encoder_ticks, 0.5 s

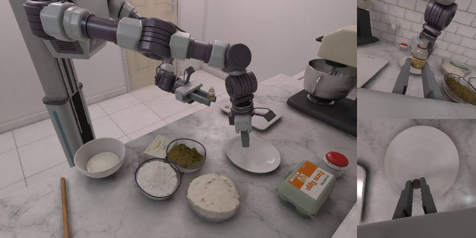R joints 87 12 -123 22 -59 23 -59, 731 -295 34, 24 -4 -97, -15 -99 0, 18. L joints 63 3 -115 84 52 -40 -123, 610 -189 132, 82 -57 -1, -57 -82 0, 25. Torso joints 798. Camera 564 -879 542, -9 81 -58, 99 12 1
3039,2180,644,2299,1381,2310,1378,18,2761,2087,735,3003,2642,1590,650,25,798

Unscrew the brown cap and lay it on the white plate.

3039,2180,644,2300,1381,2310,1378,12,2763,2091,735,3008,2643,1590,648,20,798
